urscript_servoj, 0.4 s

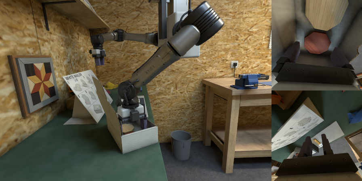R joints 104 33 -108 95 100 -78 102, 552 -150 306, 0 0 -100, -67 -74 0, 30. L joints 82 66 -122 95 82 -51 -45, 439 458 48, 0 0 -100, -98 -21 0, 94. Torso joints 473. Base. Camera 528 1013 343, -20 -95 -22, -98 21 -6
servoj([1.8069, 0.5686, -1.8891, 1.6634, 1.7537, -1.3671, 1.7819]) # right
rq_move(174) # right
servoj([1.4306, 1.1535, -2.1359, 1.6541, 1.4239, -0.8865, -0.7862]) # left
rq_move(0) # left
set_torso([0.473])
set_base([0.000, 0.000, 0.0000])

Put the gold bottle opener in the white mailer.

servoj([1.5763, 1.2425, -2.1165, 1.7704, 1.4517, -1.0410, -0.7968]) # left
set_base([0.000, 0.000, 0.0003])
